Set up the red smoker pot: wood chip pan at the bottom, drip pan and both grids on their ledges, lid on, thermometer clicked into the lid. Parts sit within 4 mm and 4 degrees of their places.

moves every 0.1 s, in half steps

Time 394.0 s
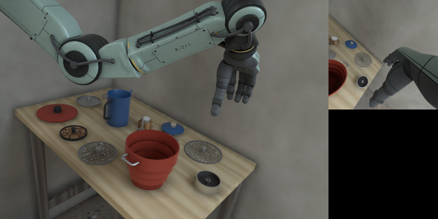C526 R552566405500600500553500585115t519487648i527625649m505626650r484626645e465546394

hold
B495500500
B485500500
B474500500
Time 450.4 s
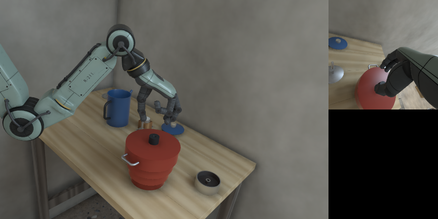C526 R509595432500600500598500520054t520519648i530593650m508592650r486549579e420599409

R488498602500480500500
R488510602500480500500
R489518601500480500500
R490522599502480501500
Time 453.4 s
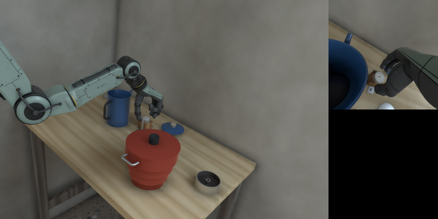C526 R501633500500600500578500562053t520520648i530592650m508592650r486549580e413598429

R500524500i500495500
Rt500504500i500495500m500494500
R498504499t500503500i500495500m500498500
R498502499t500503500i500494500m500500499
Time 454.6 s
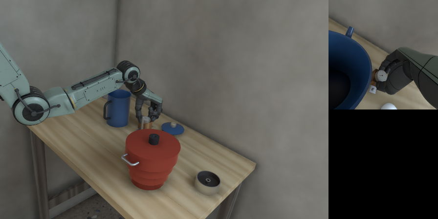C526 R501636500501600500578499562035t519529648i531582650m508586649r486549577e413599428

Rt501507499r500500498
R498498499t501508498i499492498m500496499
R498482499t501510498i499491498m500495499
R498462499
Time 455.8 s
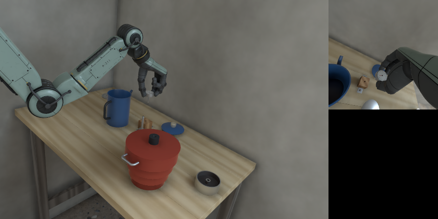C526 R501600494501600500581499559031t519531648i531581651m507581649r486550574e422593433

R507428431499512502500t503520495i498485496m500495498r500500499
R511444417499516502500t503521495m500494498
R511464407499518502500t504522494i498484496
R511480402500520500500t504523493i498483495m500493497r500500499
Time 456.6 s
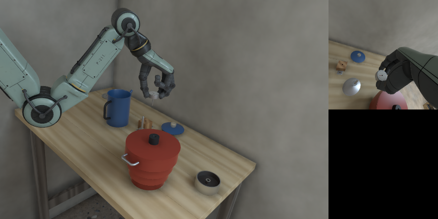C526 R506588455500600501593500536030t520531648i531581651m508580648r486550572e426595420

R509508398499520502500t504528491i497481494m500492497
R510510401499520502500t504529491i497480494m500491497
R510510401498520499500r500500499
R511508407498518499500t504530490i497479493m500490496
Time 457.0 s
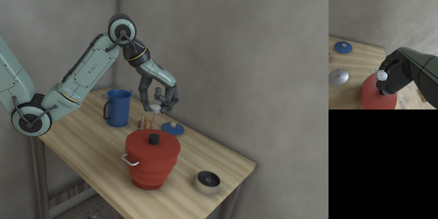C526 R508590432500600501598500521030t520531648i531581651m508580649r486551571e424597411

R507506426497514500500t505531489r500500499
R505504449497510500500t505532489i497478493
R503502475t505533488m500489496
R502500494500502500500t504531490m500490497r500501498
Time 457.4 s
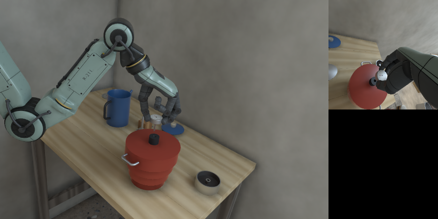C526 R509591420500600500599500513030t520532648i531581651m508580648r486551570e423598407

Rt504529491i498479494m500491497
hold
Rt504530490
hold
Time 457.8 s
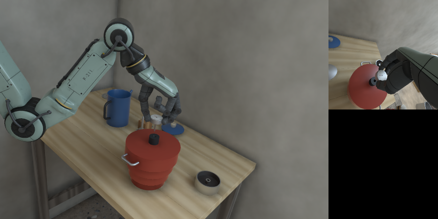C526 R509591420500600500599500513030t520532648i532581651m508580649r486551568e423598407

hold
R499498502
hold
R499500502
hold
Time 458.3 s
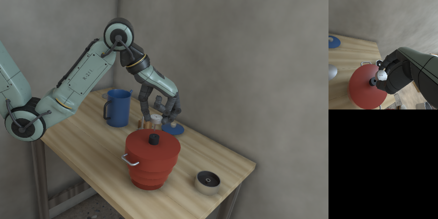C526 R509591421500600500599500513030t520532648i532581651m508580649r486551568e423598407

hold
R501512496
R501524491
R502526494
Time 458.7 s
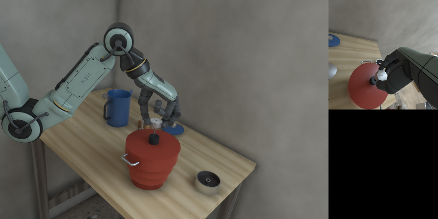C526 R509594419500600500599500513030t520532648i532581651m508580649r486551568e421599406

R500522500t505530490i496479493r500500499
R499512502
hold
hold
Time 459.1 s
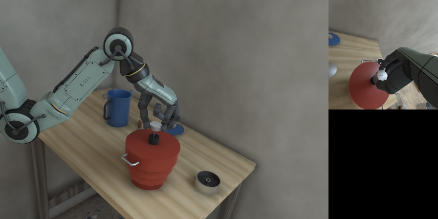C526 R509596420500600500599500513030t520532648i531581651m508580649r486551567e419600406

R498510499t506532489i497478492m500490496
R500522500t506533488i497477492m500489496
R500526500
R497528500t505536487i496476492m500489496
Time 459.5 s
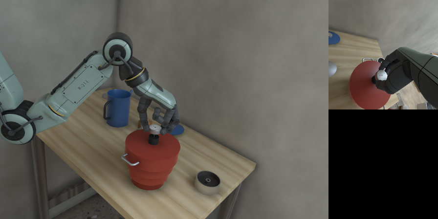C526 R509600419500600500599500513030t521532648i532581650m508580648r486551567e417600406

R500532500t506540484i496473491m499486495
R500534500t506545481i496471490m499484494
R500540500t505547479i496472490m499482492
R500540500t505546479
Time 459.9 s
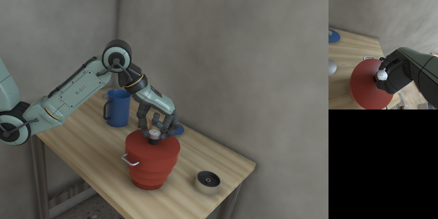C526 R509604419501600500599499513029t519532648i531581650m507579648r486551567e414602405

R499526502
hold
hold
R500508500
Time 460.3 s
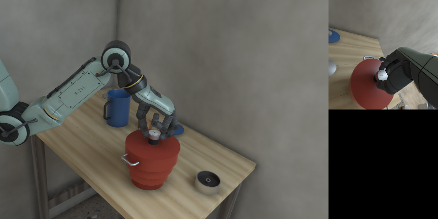C526 R509604419501600501599499513029t519533648i531581650m507580648r486551567e414602405

R500494500
R502494501
R500494500t506544481i497474491m500483493
Rt505540484i497476492m500485494
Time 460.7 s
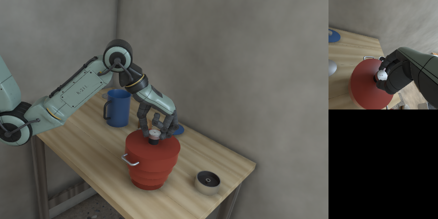C526 R509604419500600500599500513029t519532648i532581650m508580648r486551567e415602405

hold
Rt506544481i495474491m499483493
R500500500t507546479i495473490m499481492
Ri496472490
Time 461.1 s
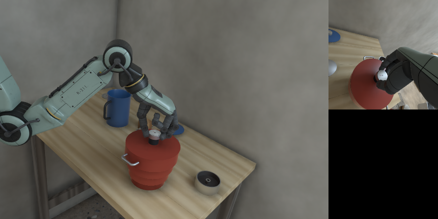C526 R509604420500600500599500513029t519532648i530581650m507580648r486551567e414602405

hold
hold
R500500500
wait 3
Rt507544481i496474491m500483493
Rt503522494i498487497m500491497
Rt500499500i499500500m500499500
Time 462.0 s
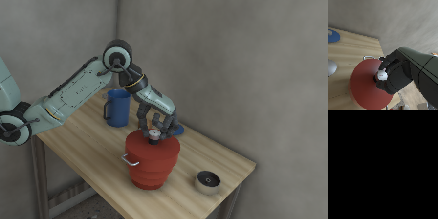C526 R509604419500600500599500513029t519532648i532581650m507580648r486551567e414602405

Ri500501500m500501500
hold
Rt500501500i500501500m500501500
Rt500500499i500501500m500501500
Rt500496500i500505500m500505500r500499501
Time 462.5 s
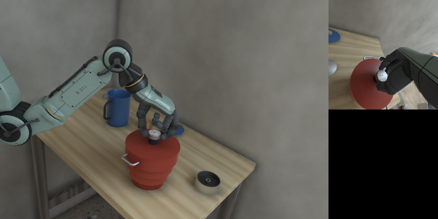C526 R509604419500600500599500513035t518529648i532584651m507582649r486551567e415602405

Rt501493500i499506499m501509500r500498506
Rt501495501i499503500m501507501
Rt501499501i499500500m501503501r500499507
R500492500t500497500i500502500m500503501r500499507
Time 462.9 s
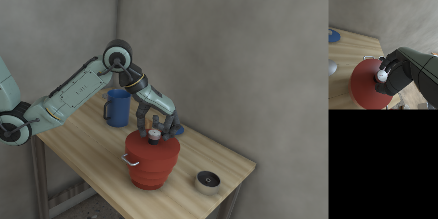C526 R509604419500600500599500513046t519524649i531588650m508590650r487549575e415602405

R500480500t500494500i500506500m500506501
R500468500t500491500i500509500m500509500
R498462499t500490500i500510500m500511500r500500501
R490462480t500491500i500509500m500509500r500500501
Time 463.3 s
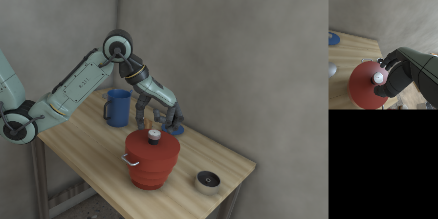C526 R509596419500600500599500513068t519513649i531599650m508602650r487548579e418600406

R477468454m500504500
R467476432
R463486424m500499500
R468494435
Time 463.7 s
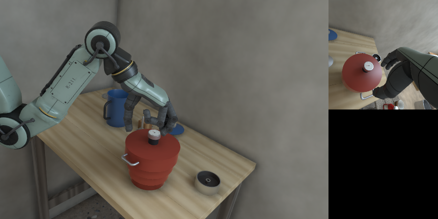C526 R502592404500600501599500513075t519509649i531603650m508604650r487548580e418600400

R478498452
R488500472
R495500489
hold
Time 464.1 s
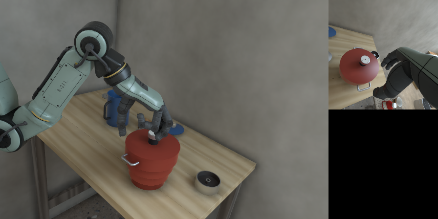C526 R499592399500600501599500513075t519509649i531603650m508603650r487548580e416601397

hold
hold
hold
hold
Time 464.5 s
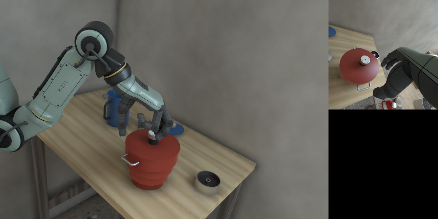C526 R499592399500600500599500513075t519509649i531603650m508603650r487548580e416601397

hold
hold
hold
hold
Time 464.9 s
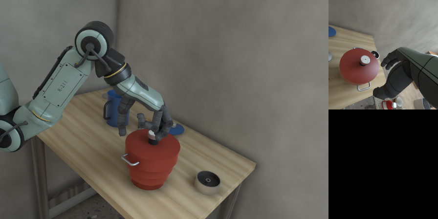C526 R499592399500600500599500513075t519509649i531603650m508603650r487548580e416601397

done
